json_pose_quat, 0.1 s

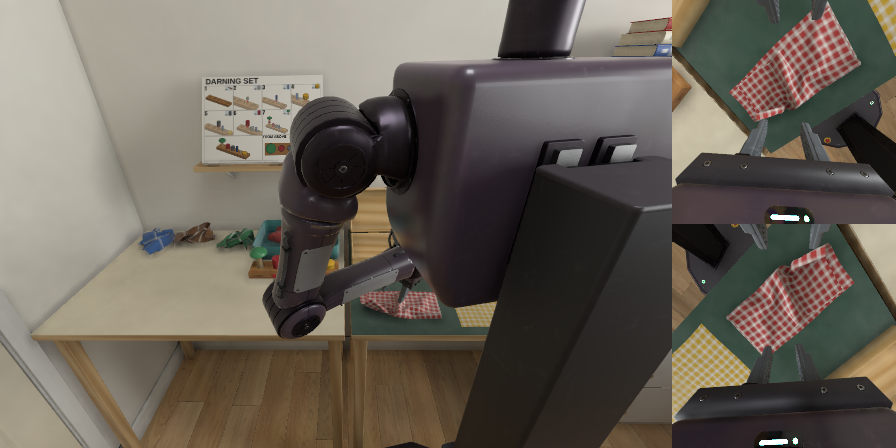R 409 -94 901, -1 12 -99, 76 65 7, 33. L 333 19 901, 16 7 -98, -82 -54 -17, 46. Base. Camera -291 289 1482, 86 -16 -48, -19 -98 -2
{"right": {"position": [0.409, -0.094, 0.901], "rotation": [0.028, -0.415, -0.908, -0.053], "gripper": 0.033}, "left": {"position": [0.333, 0.019, 0.901], "rotation": [0.069, -0.876, 0.474, -0.054], "gripper": 0.046}, "base": [0.000, 0.000, 0.000]}

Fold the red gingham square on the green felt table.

{"right": {"position": [0.399, -0.102, 0.900], "rotation": [0.024, -0.463, -0.885, -0.045]}, "left": {"position": [0.335, 0.025, 0.901], "rotation": [0.082, -0.837, 0.539, -0.040]}}
